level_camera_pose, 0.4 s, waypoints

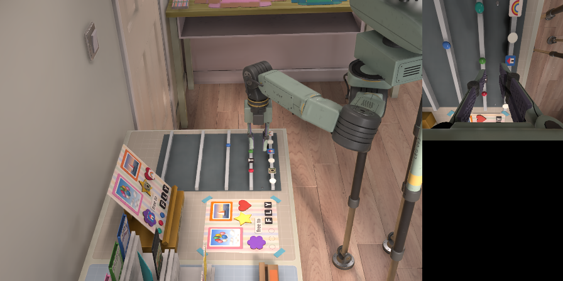R 96 967 1279, 0 100 -1, 100 0 -6, 27. Base. Camera 1031, -3 60 80, 100 6 0
R524742570500600499600500494027 B500500500

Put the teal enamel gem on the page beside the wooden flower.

R520745599500600500600500494027
